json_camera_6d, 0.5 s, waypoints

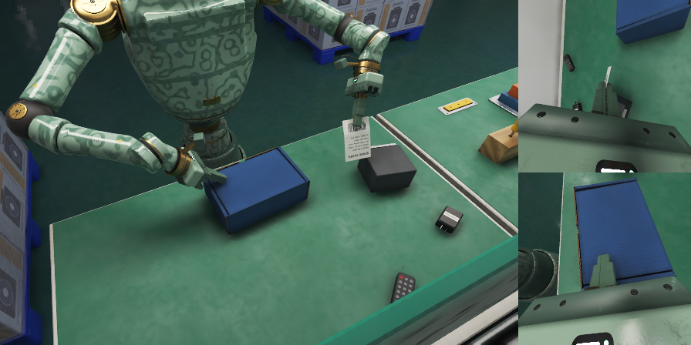R -102 15 866, 68 28 68, 47 55 -69, 0. L 261 -136 868, -17 98 7, -19 -10 98, 0. Base. Camera 1536, -1 -68 -73
{"right": {"position": [-0.102, 0.015, 0.866], "rotation": [0.565, -0.790, -0.239, 0.470, 0.545, -0.694], "gripper": 0.000}, "left": {"position": [0.261, -0.136, 0.868], "rotation": [-0.967, -0.154, -0.203, -0.189, -0.102, 0.977], "gripper": 0.000}, "base": [0.000, 0.000, 0.000]}

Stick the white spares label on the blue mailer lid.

{"right": {"position": [-0.102, 0.018, 0.869], "rotation": [0.570, -0.787, -0.236, 0.470, 0.548, -0.691], "gripper": 0.000}, "left": {"position": [0.139, -0.101, 0.841], "rotation": [-0.958, -0.086, -0.272, -0.264, -0.087, 0.960], "gripper": 0.000}, "base": [0.000, 0.000, 0.000]}
